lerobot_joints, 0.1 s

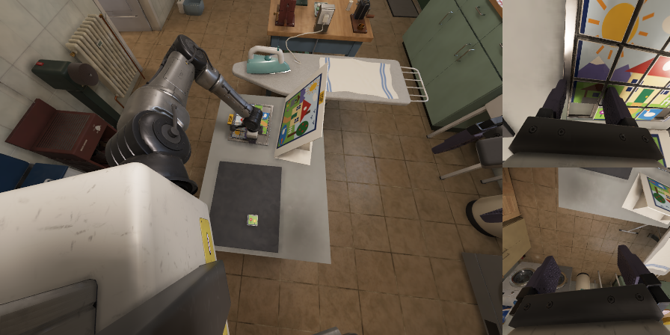R joints 118 8 -94 80 -63 95 -108, 499 43 589, 0 0 -100, 0 100 0, 94. L joints 31 76 -83 96 58 -44 12, 312 525 28, 4 9 -100, 40 91 10, 60. Torso joints 550. Base. Head 75 69. Camera 175 54 813, 9 35 -93, 97 -26 0
{"right_j1.pos": 117.7, "right_j2.pos": 8.2, "right_j3.pos": -94.0, "right_j4.pos": 80.1, "right_j5.pos": -63.1, "right_j6.pos": 94.7, "right_j7.pos": -107.9, "right_grip.pos": 100, "left_j1.pos": 31.5, "left_j2.pos": 76.0, "left_j3.pos": -82.9, "left_j4.pos": 95.7, "left_j5.pos": 57.7, "left_j6.pos": -43.8, "left_j7.pos": 11.5, "left_grip.pos": 64, "t1.pos": 550.1, "forward.pos": 0.0, "left.pos": 0.0, "turn_left.pos": 0.0, "pan.pos": 75.0, "tilt.pos": 68.7}

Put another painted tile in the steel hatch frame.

{"right_j1.pos": 117.6, "right_j2.pos": 8.2, "right_j3.pos": -94.0, "right_j4.pos": 80.1, "right_j5.pos": -63.1, "right_j6.pos": 94.7, "right_j7.pos": -107.9, "right_grip.pos": 100, "left_j1.pos": 31.6, "left_j2.pos": 76.5, "left_j3.pos": -82.7, "left_j4.pos": 97.0, "left_j5.pos": 57.4, "left_j6.pos": -44.4, "left_j7.pos": 12.2, "left_grip.pos": 64, "t1.pos": 550.2, "forward.pos": 0.0, "left.pos": 0.0, "turn_left.pos": 0.0, "pan.pos": 75.0, "tilt.pos": 68.6}
